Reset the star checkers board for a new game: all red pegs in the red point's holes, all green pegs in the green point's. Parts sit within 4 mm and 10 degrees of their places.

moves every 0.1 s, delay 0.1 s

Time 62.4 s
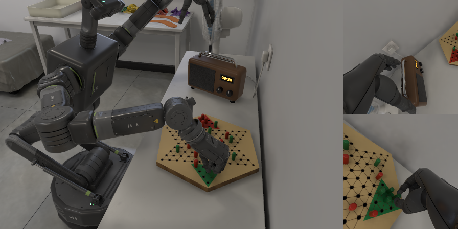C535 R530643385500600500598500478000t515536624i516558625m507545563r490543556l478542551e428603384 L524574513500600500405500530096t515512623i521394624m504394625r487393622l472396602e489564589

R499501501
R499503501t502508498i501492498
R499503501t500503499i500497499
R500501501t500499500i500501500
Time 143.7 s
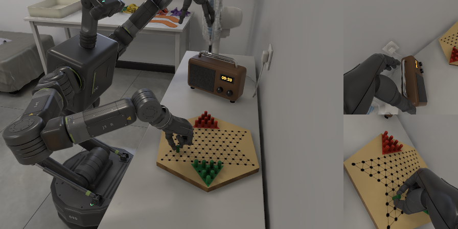C535 R505645414500600500591500542001t515534625i516558626m506543574r490540566l478539559e410608378 L524574513500600500405500530096t515512623i521394624m504394625r487393622l472396602e489564589

R499493501r500500497
R500489501t502512496i502489496m500500497r500500497l501500497
R500486501m500500497r500500497
R499482501m500500497r500500497l500500498
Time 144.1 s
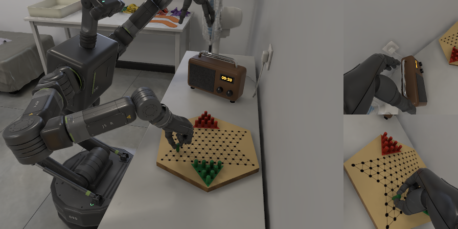C535 R505643414500600500591500542000t515535624i516557625m506544571r490540563l479539556e411607378 L524574513500600500405500530096t515512623i521394624m504394625r487393622l472396602e489564589

R500478500t501511497m500500497r500500497l500500498
R503479496
R507483491m500500497r500501497l500501498
R513491483
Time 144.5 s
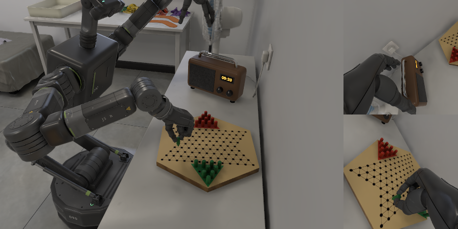C535 R506635413500600500591500542000t515535624i516557625m506544567r491540559l479539553e412605379 L524574513500600500405500530096t515512623i521394624m504394625r487393622l472396602e489564589

R518496476m500500497
R521499472r499501499l500501499
R522499470
R521503472m500501498r499501499l500501499e519498506
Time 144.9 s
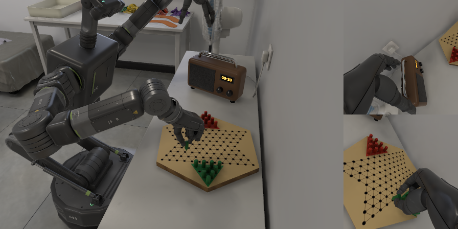C535 R513633403500600501591500542000t515535624i516557625m506544564r490541557l479541552e418605380 L524574513500600500405500530096t515512623i521394624m504394625r487393622l472396602e489564589

R518508476
R512513482
R506516490t502511496r500501499
R503514497
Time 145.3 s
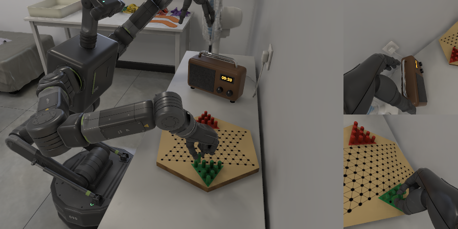C535 R521637392500600501591500542001t515535624i516557625m506545562r490542556l478542551e424605382 L524574513500600500405500530096t515512623i521394624m504394625r487393622l472396602e489564589

R501509500
R499504501
hold
hold
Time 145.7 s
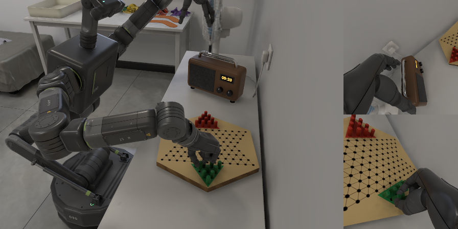C535 R521642391500600500591500542001t515535624i516557625m506545562r490543556l478542551e424607382 L524574513500600500405500530096t515512623i521394624m504394625r487393622l472396602e489564589

hold
R500499502
R500501502
R500502501
R499502501
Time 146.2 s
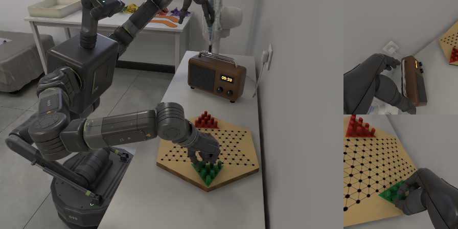C535 R521642391500600500591500542001t515535624i516557625m506545562r490543556l478542551e424608382 L524574513500600500405500530096t515512623i521394624m504394625r487393622l472396602e489564589

R499501501
hold
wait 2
R499500501
R499502501t502508498i501492497
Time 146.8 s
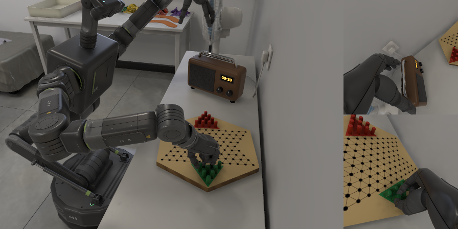C535 R521643391500600500591500542001t515535624i516557625m506545562r490543556l478542551e424608382 L524574513500600500405500530096t515512623i521394624m504394625r487393622l472396602e489564589

R499503501t500503499i500497499
Rt500499500i500501500
Rt500499500i500501500
Rt500498500i500502500
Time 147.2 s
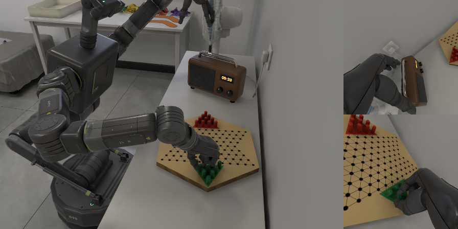C535 R521645391500600500591500542002t515534624i516558625m506545562r490543556l478542551e424609382 L524574513500600500405500530096t515512623i521394624m504394625r487393622l472396602e489564589

Rt500498500i500502500
Rt500497500i500503500
R500497501t500498500i499504500m500500502r500498502l500499501
R500495501m500499507r500498506l501498506
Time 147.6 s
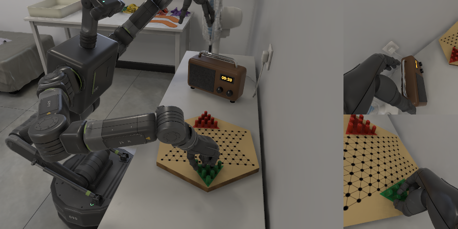C535 R521645391500600500591500542006t515531624i516560625m506545562r490543556l478542551e424609382 L524574513500600500405500530096t515512623i521394624m504394625r487393622l472396602e489564589

R499490501m500499505r500499505l500499504
R499484502m500499507r500500503l500499502
R498478502m500500505r500500502l500500502
R496474503t500496501i500503500m500500505r500500502e502488502
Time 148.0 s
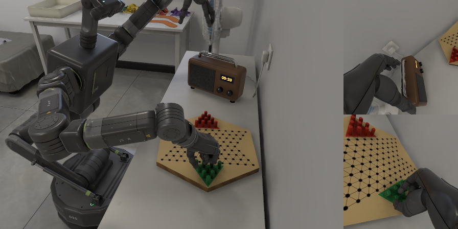C535 R521641391500600500591500542008t515531624i515564626m506543569r490541561l478540555e424608382 L524574513500600500405500530096t515512623i521394624m504394625r487393622l472396602e489564589

R491472505t500491501i500508500r500500502
R486470509t500486500i500513500r500500502l500500502
R478468512t501484500i500516500r500500502
R472469515t501483500i500517500r500500502
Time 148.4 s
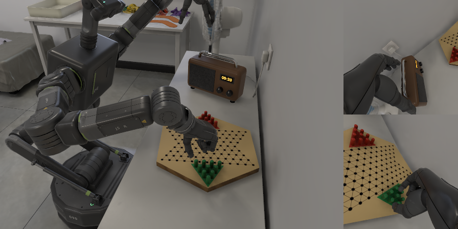C535 R518630393500600500591499542021t515522625i515572626m507543574r490541564l478540557e423603382 L524574513500600500405500530096t515512623i521394624m504394625r487393622l472396602e489564589

R469471517t500482500i500517500r500500502l501500501
R468473518t500482500i500517500
R468478518t500483498i500516498e480495496
R468483518t500489498i500510498l500499501e481495498
